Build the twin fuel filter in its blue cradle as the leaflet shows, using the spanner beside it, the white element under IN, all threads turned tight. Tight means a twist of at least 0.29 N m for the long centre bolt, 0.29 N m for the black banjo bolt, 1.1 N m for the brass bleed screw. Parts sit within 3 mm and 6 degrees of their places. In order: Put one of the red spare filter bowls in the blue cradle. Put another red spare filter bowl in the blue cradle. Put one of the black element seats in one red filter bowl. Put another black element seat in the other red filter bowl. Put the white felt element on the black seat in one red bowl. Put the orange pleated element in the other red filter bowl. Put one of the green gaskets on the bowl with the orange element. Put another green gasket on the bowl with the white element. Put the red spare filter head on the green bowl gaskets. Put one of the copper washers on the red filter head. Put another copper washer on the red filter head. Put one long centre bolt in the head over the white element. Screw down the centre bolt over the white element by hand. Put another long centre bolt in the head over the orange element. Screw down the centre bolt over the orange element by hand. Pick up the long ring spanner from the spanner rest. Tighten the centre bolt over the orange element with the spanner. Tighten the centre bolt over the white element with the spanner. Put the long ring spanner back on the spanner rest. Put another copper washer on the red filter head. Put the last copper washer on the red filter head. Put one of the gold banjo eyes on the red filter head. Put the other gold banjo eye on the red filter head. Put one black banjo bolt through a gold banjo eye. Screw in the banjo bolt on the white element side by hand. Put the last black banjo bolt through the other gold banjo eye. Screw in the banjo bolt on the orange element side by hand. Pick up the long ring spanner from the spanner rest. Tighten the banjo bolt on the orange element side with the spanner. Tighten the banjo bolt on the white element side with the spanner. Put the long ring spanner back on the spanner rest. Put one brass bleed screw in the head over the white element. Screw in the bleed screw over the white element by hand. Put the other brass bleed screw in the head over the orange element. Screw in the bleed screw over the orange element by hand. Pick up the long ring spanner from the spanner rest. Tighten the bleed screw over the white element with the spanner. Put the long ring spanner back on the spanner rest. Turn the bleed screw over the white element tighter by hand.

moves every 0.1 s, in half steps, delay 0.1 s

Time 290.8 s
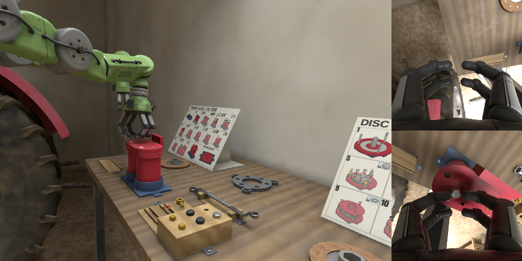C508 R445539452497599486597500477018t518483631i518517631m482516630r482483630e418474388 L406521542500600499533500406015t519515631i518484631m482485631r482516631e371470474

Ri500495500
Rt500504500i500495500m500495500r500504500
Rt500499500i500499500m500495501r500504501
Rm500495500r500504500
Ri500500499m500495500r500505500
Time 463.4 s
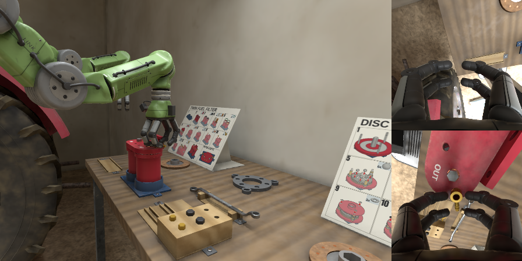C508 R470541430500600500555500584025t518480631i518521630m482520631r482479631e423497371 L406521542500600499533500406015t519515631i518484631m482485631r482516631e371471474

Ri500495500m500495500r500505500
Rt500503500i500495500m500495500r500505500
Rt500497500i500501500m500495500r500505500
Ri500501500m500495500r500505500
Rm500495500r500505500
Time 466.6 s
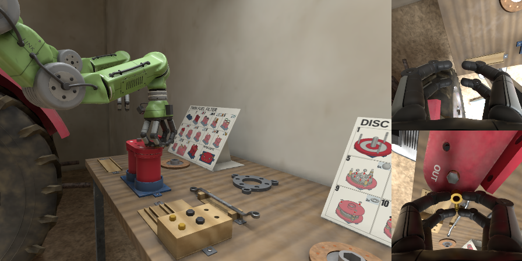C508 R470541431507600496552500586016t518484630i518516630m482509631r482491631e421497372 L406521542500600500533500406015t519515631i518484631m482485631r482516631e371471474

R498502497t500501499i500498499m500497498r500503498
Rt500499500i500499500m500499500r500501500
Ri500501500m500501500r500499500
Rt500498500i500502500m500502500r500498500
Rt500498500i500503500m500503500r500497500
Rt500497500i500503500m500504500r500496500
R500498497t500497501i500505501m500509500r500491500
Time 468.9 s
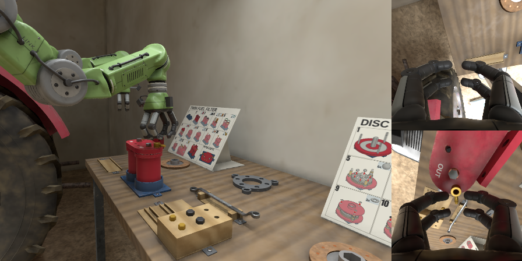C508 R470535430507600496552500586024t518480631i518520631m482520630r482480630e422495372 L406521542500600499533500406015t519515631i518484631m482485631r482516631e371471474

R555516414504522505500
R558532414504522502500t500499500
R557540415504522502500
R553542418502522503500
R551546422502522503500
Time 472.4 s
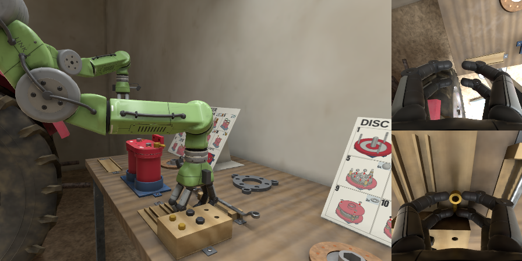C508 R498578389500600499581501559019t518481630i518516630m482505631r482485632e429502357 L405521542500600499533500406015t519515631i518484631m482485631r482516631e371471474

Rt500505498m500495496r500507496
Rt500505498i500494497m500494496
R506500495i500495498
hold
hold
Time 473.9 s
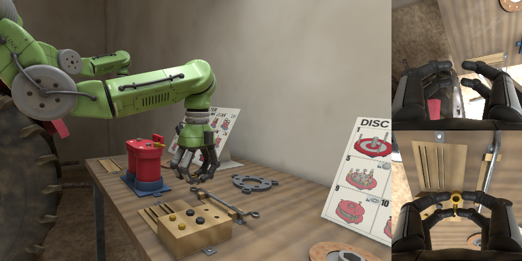C508 R498549389501600501576499564016t518483630i518515630m482506631r482487631e429500357 L406521542500600500533500406015t519515631i518484631m482485631r482516631e371471474

R464418552500450503500
R453434567501436502500
R446454575503428500500
R446470578503424500500
R446484578503424500500
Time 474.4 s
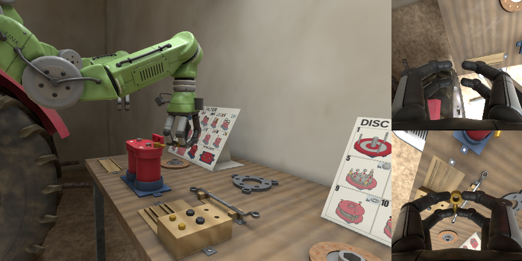C508 R487534407500600502530498595016t518483630i518515630m482506631r482487631e427495363 L406521542500600500533500406015t519515631i518484631m482485631r482516631e371471474

R446488578503426500500
R446490578502426499500
R447488577503424498500
R446488575504424499500
R446488575504426499500
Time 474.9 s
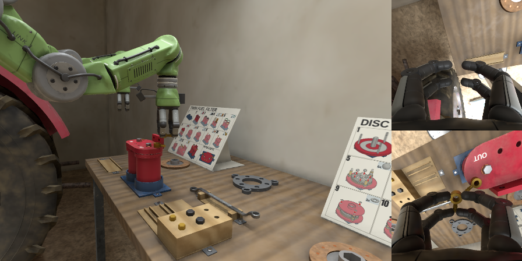C508 R473531428500600503462497593016t518483630i518515630m482506631r482487631e424492371 L406521542500600500533500406015t519515631i518484631m482485631r482516631e371471474

R446488575506426498500
R448488574505426496500
R448488574505426496500
R446490575503426498500
R446492575503426498500
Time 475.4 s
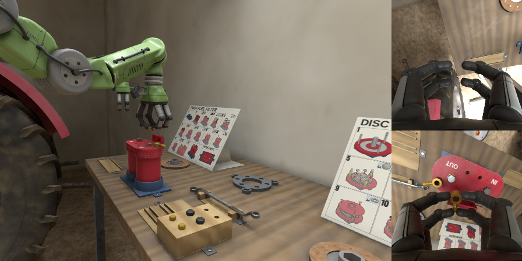C508 R459529448499600505412497548016t518483630i518515630m482506631r482487631e422488381 L406521542500600500533500406015t519515631i518484631m482485631r482516631e371471474

R448496574505426496500
R450506570506428495500
R452518563505434496500i500494497m500493496r500504498
R465536546505452496500
R477548530503470498500
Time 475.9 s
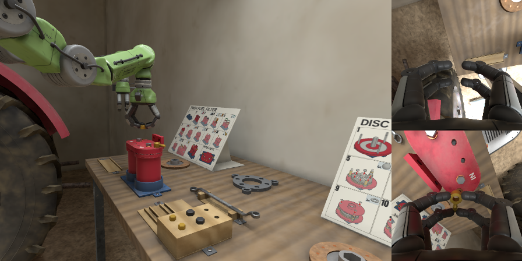C508 R447533467499600507401500490016t518483630i518515630m482506631r482487631e420484392 L406521542500600500533500406015t519515631i518484631m482485631r482516631e371471474

R491536512504486499500
R498512501503496500500
hold
Rt500503499i500496499m500495497r500503499
R499500496
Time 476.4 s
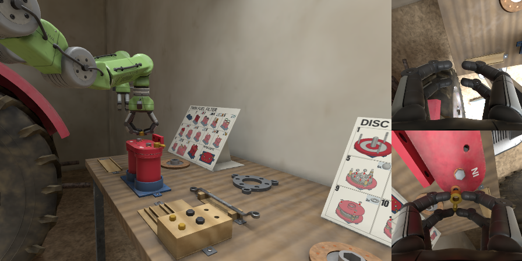C508 R446537469498600507401500483016t518483631i518515630m482506631r482487631e419485392 L406521542500600500533500406015t519515631i518484631m482485631r482516631e371471474

R499510496502502499500i500496498m500494496
R501520494
R501518494
R502512496
hold
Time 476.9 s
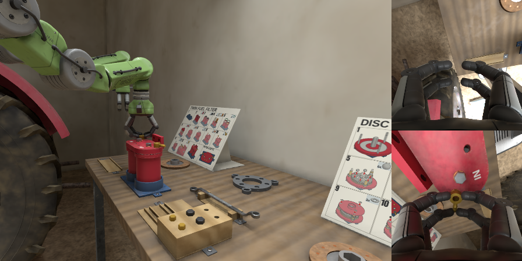C508 R446541468499600508401500484016t518483631i518515630m482506631r482487631e419486391 L406521542500600499533500406015t519515631i518484631m482485631r482516631e371471474

hold
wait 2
Rt500501499i500498499m500497498r500502499
Rt500500501i500499500m500499500r500501500
Rt500499500i500501500m500501500r500499500
Rt500498500i500502500m500502500r500498500
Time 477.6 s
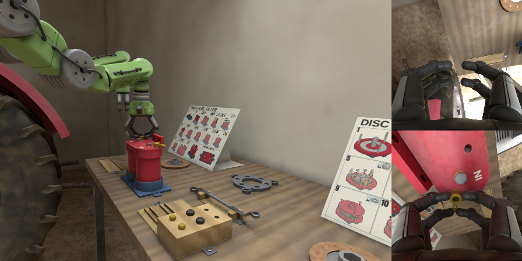C508 R446541468499600508401500484017t518482631i518516630m482506632r482486632e419486391 L406521542500600499533500406015t519515631i518484631m482485631r482516631e371471474

Rt500497500i500503500m500503500r500497500
Rt500497500i500503500m500504500r500497500
Rt500496500i500505501m500509500r500494500
Rt500499499i500502500m500512499r500496499
Rt500501500
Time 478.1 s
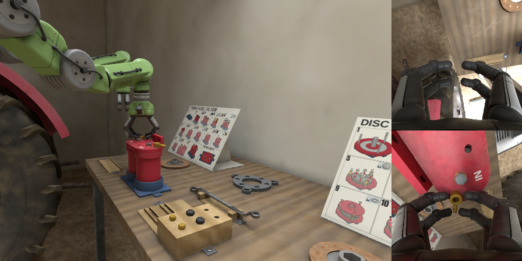C508 R446542468499600508401500484026t518478631i518520630m482514631r482481631e419487391 L406521542500600499533500406015t519515631i518484631m482485631r482516631e371471474

hold
hold
hold
R499494498
R499488498
R499478496
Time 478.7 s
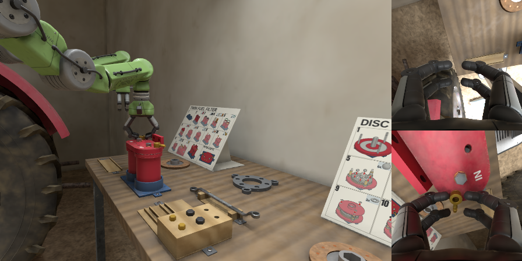C508 R446541468499600508401500484024t518480631i518520630m482520630r482480631e419486391 L406521542500600499533500406015t519515631i518484631m482485631r482516631e371471474

R499466496
R500466497
R499480498
hold
hold
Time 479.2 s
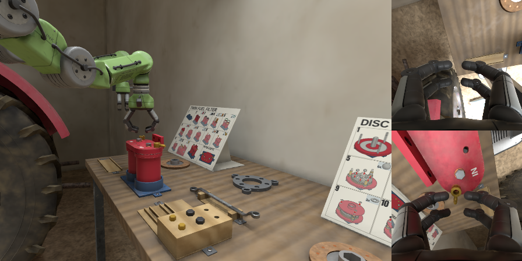C508 R446535468499600508401500484024t518480631i518520630m482520630r482480631e419485392 L406521542500600500533500406015t519515631i518484631m482485631r482516631e371471474

hold
R502500499492510499500t500499500i500501500m500501500r500498500
R503500500484520499500
R503500500487516500500
R500500497494506499500t500499500
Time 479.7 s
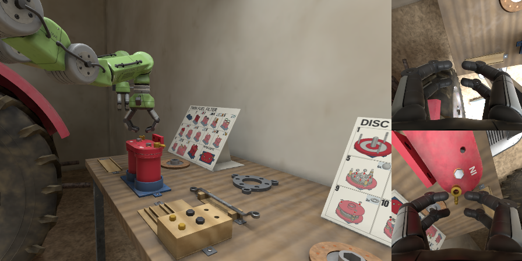C508 R447536469500600500400500493026t518479631i518521630m482521631r482478631e420482396 L406521542500600500533500406015t519515631i518484631m482485631r482516631e371471474

hold
hold
R499512496500502500500
R499526498
R499528498500502500500
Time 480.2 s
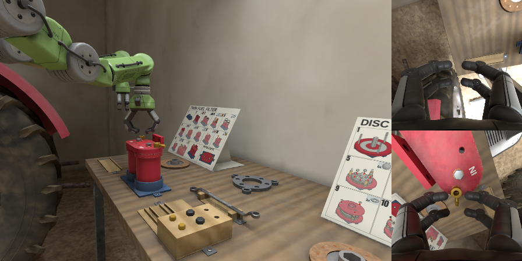C508 R447538469500600500400500494026t518479631i518521630m482521631r482478631e420482396 L406521542500600500533500406015t519515631i518484631m482485631r482516631e371471474

R499518498
R500508497
hold
R499498496
Rt500503500i500498500m500497500r500503500
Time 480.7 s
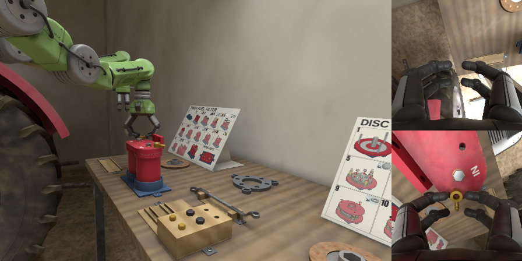C508 R447541469500600500400500495026t518479631i518521630m482521631r482478631e420483396 L406521542500600499533500406015t519515631i518484631m482485631r482516631e371471474

Rt500505500i500495500m500495500r500505500
Rt500505500r500505500
Rt500504500i500495500m500495500r500505500
Rt500498500i500500501m500495500r500505500
Ri500501500m500495500r500505500
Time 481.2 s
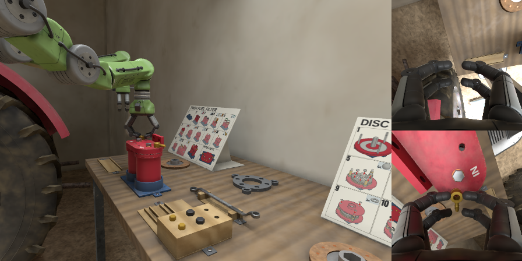C508 R447541469500600500400500495018t518483631i518517631m482515631r482484631e420483396 L406521542500600499533500406015t519515631i518484631m482485631r482516631e371471474

Rm500495500r500505500
Rm500495500r500505500
Rm500495500r500505500
Rm500495500r500505500
Rt500502500m500499500r500501500
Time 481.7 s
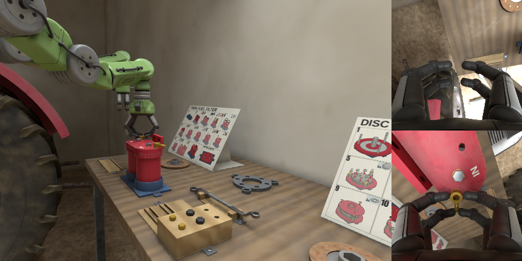C508 R447541469500600500400500495021t518481631i518518631m482509632r482490632e420483396 L406521542500600499533500406015t519515631i518484631m482485631r482516631e371471474

Rt500504498i500496498m500497497r500504497
Rt500505498i500494498m500495496r500506496
hold
Ri500497499r500504497
Rt500501500m500496498
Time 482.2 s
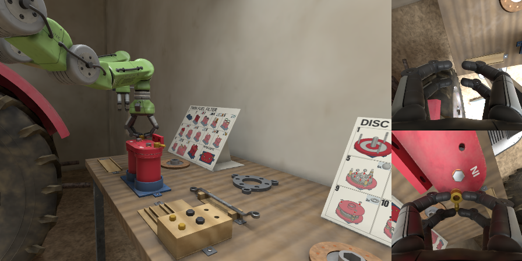C508 R447541469500600500400500495017t518483630i518516630m482509631r482491631e420483396 L406521542500600499533500406015t519515631i518484631m482485631r482516631e371471474

hold
Ri500498499r500504498
Rt500502499
hold
R500492497
R500486497
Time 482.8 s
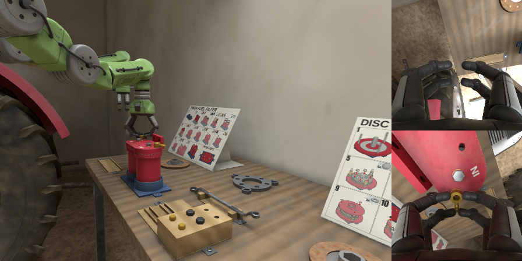C508 R447541469500600500400500495017t518483630i518517630m482509631r482491631e420483396 L406521542500600499533500406015t519515631i518484631m482485631r482516631e371471474

R499478496
R498474497
R498482497506492501500
R496494495508482501500
R495502494511478502500
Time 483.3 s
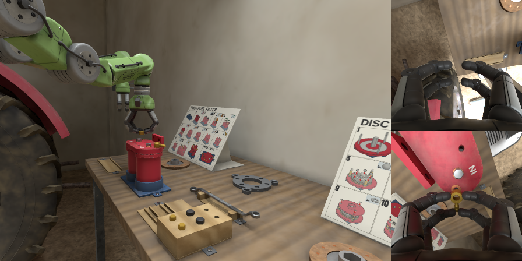C508 R446537469500600502400500491017t518483630i518517630m482509631r482491631e420483395 L406521542500600499533500406015t519515631i518484631m482485631r482516631e371471474

R496500495511480502500
R496500495506488501500
R498500497
hold
hold
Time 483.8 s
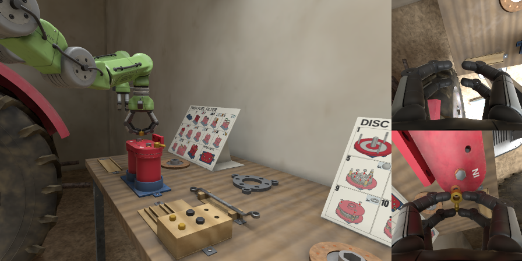C508 R446537469498600507402500479017t518483630i518517630m482509631r482491631e419485392 L406521542500600499533500406015t519515631i518484631m482485631r482516631e371471474

R500510497
R500520497500502500500
R500520497
R500512497
hold
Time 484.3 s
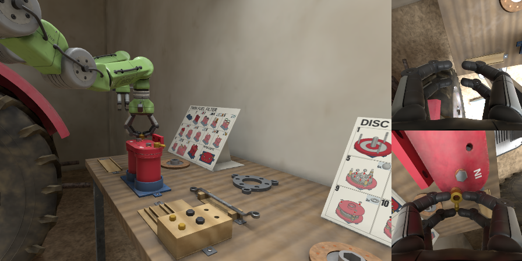C508 R446541469498600507402500480017t518483630i518517630m482509631r482491631e419486392 L406521542500600500533500406015t519515631i518484631m482485631r482516631e371471474

hold
hold
Rt500501500i500499500m500498499r500502499
Rt500501500i500499500m500499500r500501500
Rt500499500i500501500m500501500r500499500
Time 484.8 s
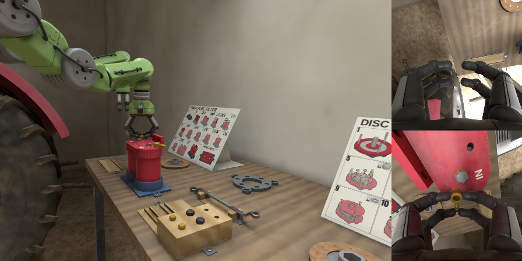C508 R446541469499600507402500480017t518483630i518517630m482509631r482491631e419486392 L406521542500600499533500406015t519515631i518484631m482485631r482516631e371471474

Rt500498500i500502500m500502500r500498500
Rt500497500i500503500m500503500r500497500
Rt500497500i500503500m500504500r500496500
Rt500497500i500504500m500509500r500491500
Rt500499500i500502500
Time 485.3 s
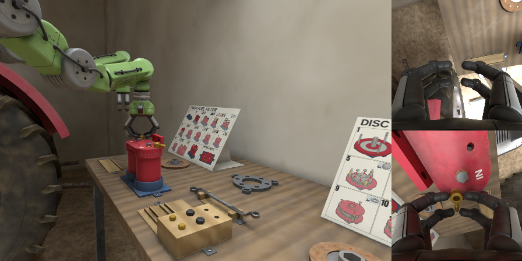C508 R446541469498600507402500480024t518480630i518520630m482514631r482486631e419486392 L406521542500600499533500406015t519515631i518484631m482485631r482516631e371471474

Ri500500501
hold
R500496497
R500488497i500499500
R499476498
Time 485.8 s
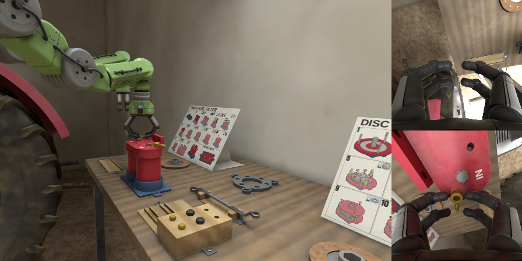C508 R446540469498600507402500480025t518479630i518520631m482520631r482480631e419486392 L406521542500600499533500406015t519515631i518484631m482485631r482516631e371471474

R498464497
R499468496
R499482496
hold
R499498498
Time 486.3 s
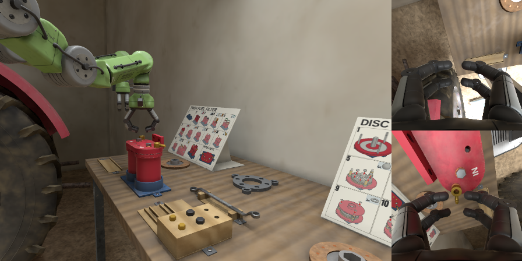C508 R446535469499600507402500480025t518479630i518520631m482520631r482480631e419484392 L406521542500600499533500406015t519515631i518484631m482485631r482516631e371471474

hold
R505482484
R517452460503496500500
R533446433503494500500
R545470409501492502500
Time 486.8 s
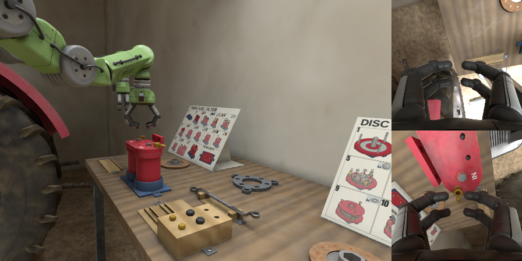C508 R450528462498600509402500478024t518479630i518520631m482520631r482480631e420485388 L406521542500600499533499406015t519515631i518484631m482485631r482516631e371471474

R549496396498490501500t500501501
R551510395500488500500
R551518397500488500500
R551520397498488501500
R549520396498490501500
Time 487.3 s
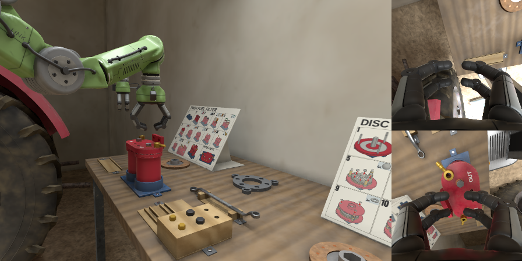C508 R463530436497599510405500468024t518480631i518520631m482520631r482480631e420490370 L406521542500600499533500406015t519515631i518484631m482485631r482516631e371471474

R549520396500490500500
R551520395500490500500i500499500m500499500r500501500
R551518395500488500500
R549520396500488500500
R549520396500490500500
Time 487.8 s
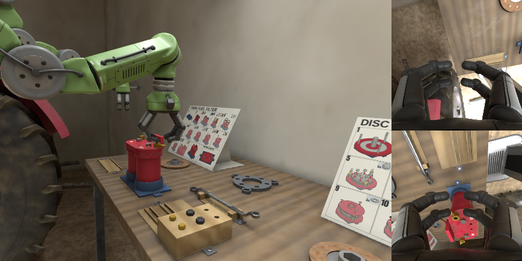C508 R476535409495599511409500459023t518480631i518519631m482519631r482481631e419492358 L406521542500600499533500406015t519515631i518484631m482485631r482516631e371471474

R551520397500490500500t500501500
R549522399500490500500
R547530405500490500500
R541538415500490500500
R535550426502490499500
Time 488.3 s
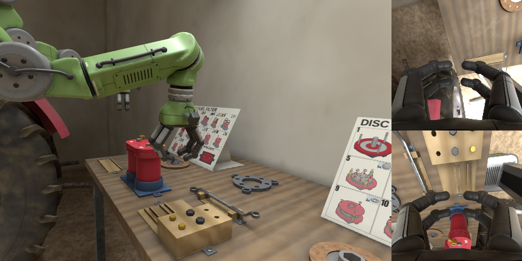C508 R488542385493599511413499451022t518481631i518519631m482519631r482481631e421493351 L406521542500600499533500406015t519515631i518484631m482485631r482516631e371471474

R526562441502492499500
R517570460500492500500i500499500
R509574476499494498500
R504558489500496497500
R499530496
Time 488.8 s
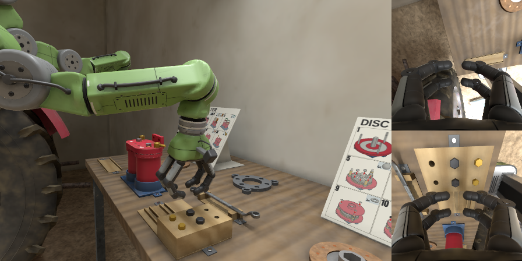C508 R493559375492599512416500445021t518481631i518518631m482519631r482481631e423497349 L406521542500600500533500406015t519515631i518484631m482485631r482516631e371471474

hold
hold
hold
hold
hold
R500500500
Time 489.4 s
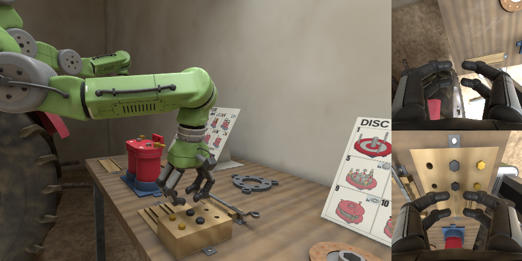C508 R492560375493599512416500445021t518481631i518518631m482519631r482481631e422497349 L406521542500600500533500406015t519515631i518484631m482485631r482516631e371471474

hold
hold
hold
R499514496
R504526495
R504526495
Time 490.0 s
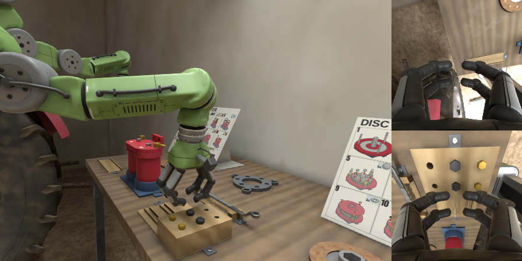C508 R492563375492599512416500445021t518481631i518518631m482519631r482481631e423498349 L406521542500600500533500406015t519515631i518484631m482485631r482516631e371471474

R502516496
R499510498
R499502498
hold
Rt500503500i500497500m500497500r500503500
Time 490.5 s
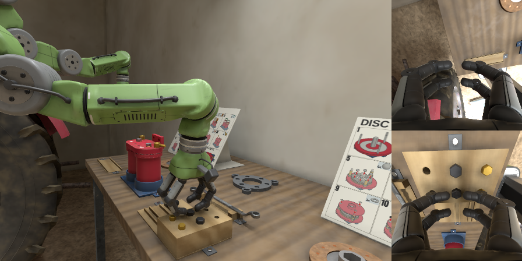C508 R493566375492599512416500445021t518481631i518518631m482519631r482481631e423498349 L406521542500600500533500406015t519515631i518484631m482485631r482516631e371471474

Rt500505500i500495500m500495500r500505500
Ri500495500m500495500r500506500
Rt500504500i500495500m500494500r500506500
Rt500500499i500498500m500494500r500506500
Rt500498500i500500499m500494500r500506500
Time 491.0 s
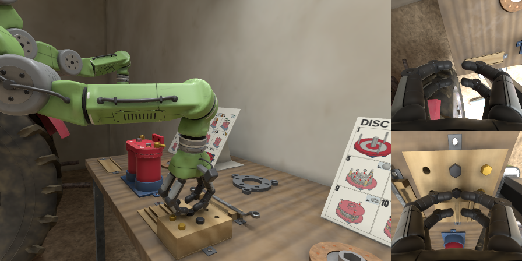C508 R493566375493599512416500445012t518486631i518514631m482513631r482487631e423498349 L406521542500600500533500406015t519515631i518484631m482485631r482516631e371471474

Rt500498499i500500499m500494499r500506499
Rm500494500r500506500
Rt500502499i500498499m500498498r500502498
Rt500505498i500494498m500496497r500504497
Rt500507497i500491496m500493495r500507495
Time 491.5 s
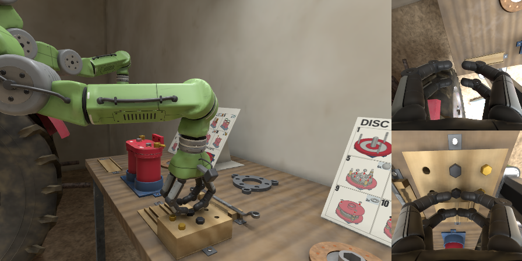C508 R493566375493599512416500445011t518486630i518513630m482507630r482494630e423498349 L406521542500600500533500406015t519515631i518484631m482485631r482516631e371471474

Rt500504499i500494498m500496498r500504498
Ri500493497m500496498r500504498
Rt500505498m500495497r500505497
Ri500492496m500494497r500506497
Rt500506497i500491495m500493496r500507496
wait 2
R499496498
R499486498
R499468498
R499450498500498500500
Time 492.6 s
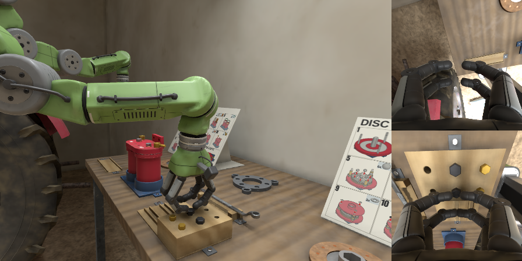C508 R493563375493599512416500445011t518486631i518513631m482506629r482494630e423498349 L406521542500600500533500406015t519515631i518484631m482485631r482516631e371471474

R496428505500492500500
R489410516499486498500
R478408534498472497500
R469418553499456496500
R460436570499442496500
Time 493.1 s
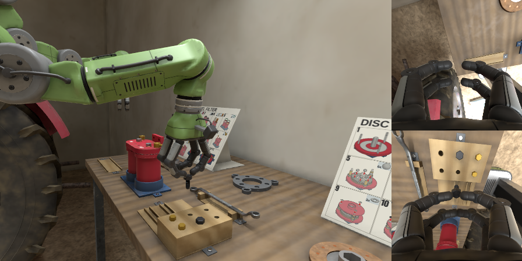C508 R489542381494599510429502430011t518486631i518513631m482506629r482494630e421492351 L406521542500600500533500406015t519515631i518484631m482485631r482516631e371471474

R454452579496434495500
R451464584496430495500
R449470585498428497500
R447474587498426497500
R447474587498426497500
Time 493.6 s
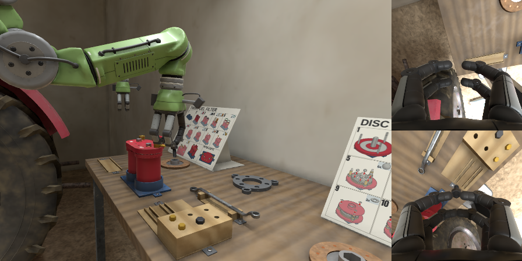C508 R477532404495600502485501401011t518486631i518513631m482506629r482494630e419486357 L406521542500600500533500406015t519515631i518484631m482485631r482516631e371471474

R447474587499428498500
R449474585497428500500
R449474585498426501500
R447474587498426501500
R447474587497428502500
